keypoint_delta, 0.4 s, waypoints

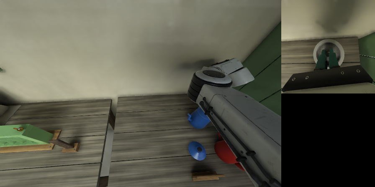R 472 502 461, -9 88 46, 98 0 18, 12. Base. Head -10 50. Camera 653, 0 77 64, 100 0 0

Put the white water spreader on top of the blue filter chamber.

R463416469543500508519500493 B500500500
